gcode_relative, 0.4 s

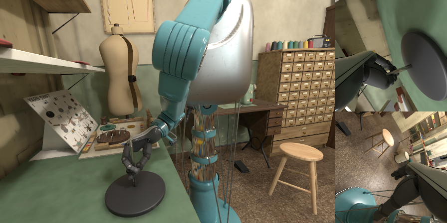R 2 -254 0, 3 28 -96, -100 -4 -4, 96, tips 15 -12 123, 21 106 124, 4 106 125. L 282 406 77, 5 87 -50, -100 4 -2, 0, tips 19 -49 120, 28 -57 127, 5 -42 120. Base. Camera 185 779 329, 0 -97 -24, -100 1 -5

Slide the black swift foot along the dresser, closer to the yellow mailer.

T2 G91 G1 X0.0 Y0.0 Z0.0 A0.0 B0.0 C0.0 S14.0
T2 M100 (thumb) -2.8 18.3 2.9
T2 M100 (index) -0.4 -12.6 -1.0
T2 M100 (middle) 2.6 -16.3 2.5
